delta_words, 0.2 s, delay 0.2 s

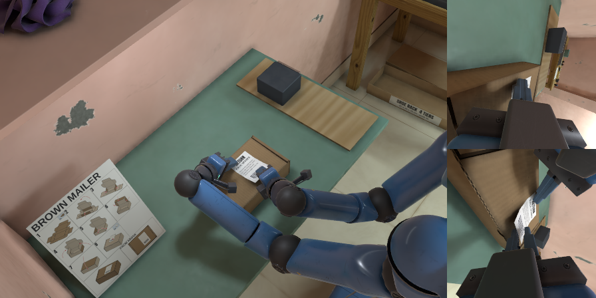R 8 1090 676, -29 60 75, -46 -77 44, 14. L -88 1105 734, 48 58 66, 48 -80 36, 0. Base. Camera 1195, -8 81 58, 99 10 0

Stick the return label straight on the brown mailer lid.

R right 43 up 6 near 4 ccw 1 L right 1 down 2 away 1 tipaway 0 B500500500
